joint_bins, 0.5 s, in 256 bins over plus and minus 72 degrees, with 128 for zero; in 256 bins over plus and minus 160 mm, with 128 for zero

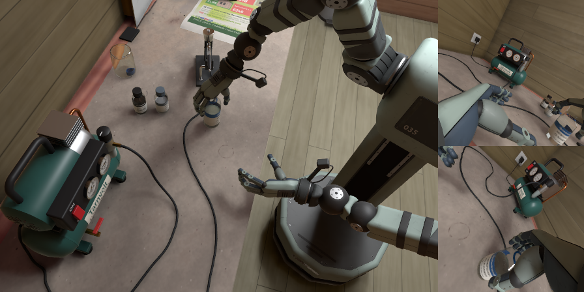R joints 151 14 -69 126 -44 5 -30, 338 -502 986, 0 0 -100, 93 -38 0, 67, tips 12 0 104, 18 79 105, 3 79 105, -11 80 102. L joints 86 -1 66 88 -16 17 -7, 423 -295 1000, -34 -92 -18, -94 34 0, 78, tips 13 6 105, 18 -85 105, 3 -84 105, -11 -85 102. Torso joints 720. Camera 838 -140 1747, -45 -30 -84, -62 78 5

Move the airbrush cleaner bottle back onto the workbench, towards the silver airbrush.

135 112 116 129 121 111 135 238 128 127 128 128 129 128 128 128 128 128 129 128 128 128 128 128 128 128 128 247 128 128 128 128 128 128 128 128 128 128 128 128 128
